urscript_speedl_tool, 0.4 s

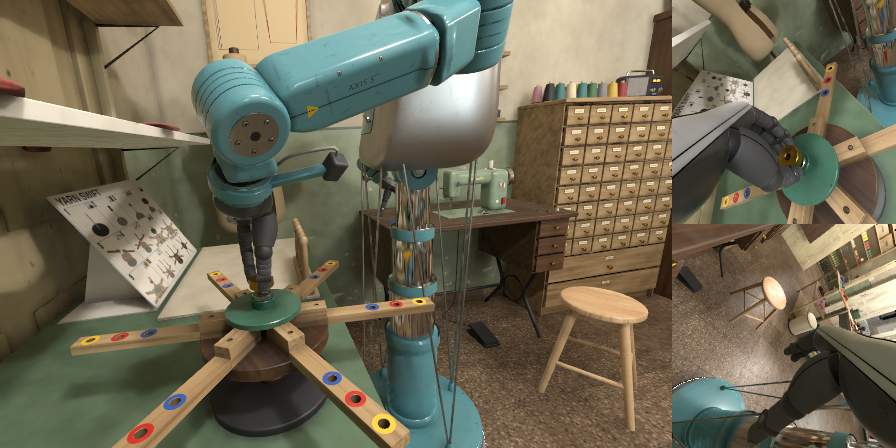R 214 249 1152, -3 96 -28, 100 4 3, 96, tips 15 -12 123, 21 106 124, 4 106 125. L -107 162 385, 0 100 0, 40 0 -92, 23, tips 15 -27 124, 24 -65 125, 6 -65 125. Base. Camera 329, -1 24 97, 100 5 0

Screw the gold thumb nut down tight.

speedl(in_tool([0.000, 0.000, 0.000, 0.00, 0.00, 0.00]), a=5) # right
rq_move(0) # right
set_thumb([0.000, 0.000, 0.000]) # right
set_index([0.000, 0.000, 0.000]) # right
set_middle([0.000, 0.000, 0.000]) # right
speedl(in_tool([-0.001, 0.000, 0.000, 0.00, 0.00, 1.41]), a=5) # left
rq_move(232) # left
set_thumb([-0.001, 0.005, 0.001]) # left
set_index([0.001, -0.003, 0.000]) # left
set_middle([0.000, 0.000, 0.000]) # left
set_base([0.000, 0.000, 0.000])
